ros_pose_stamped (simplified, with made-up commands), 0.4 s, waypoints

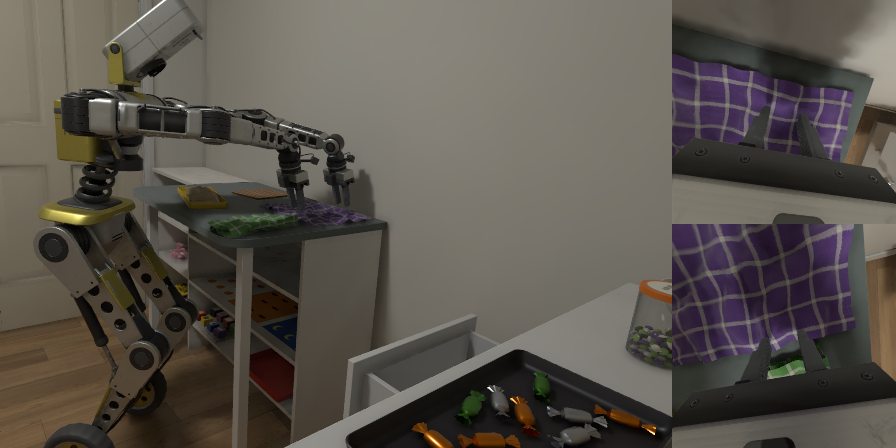R 521 158 851, 19 19 -96, 69 -73 -1, 38. L 663 298 851, 21 19 -96, 69 -73 0, 38. Base. Camera 710 -1301 1142, -4 97 -23, 100 6 7
right_pose: {position: {x: 0.5214, y: 0.1575, z: 0.8508}, orientation: {x: -0.921, y: -0.366, z: -0.122, w: 0.052}}
right_gripper: {position: 0.0377}
left_pose: {position: {x: 0.6631, y: 0.2978, z: 0.8509}, orientation: {x: -0.920, y: -0.365, z: -0.134, w: 0.052}}
left_gripper: {position: 0.0383}
base: {forward: 0.0000, left: 0.0000, turn_left: 0.000}

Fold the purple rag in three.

right_pose: {position: {x: 0.5272, y: 0.1619, z: 0.8168}, orientation: {x: -0.920, y: -0.366, z: -0.128, w: 0.054}}
left_pose: {position: {x: 0.6698, y: 0.3023, z: 0.8164}, orientation: {x: -0.919, y: -0.365, z: -0.139, w: 0.052}}
base: {forward: -0.0001, left: -0.0001, turn_left: 0.000}
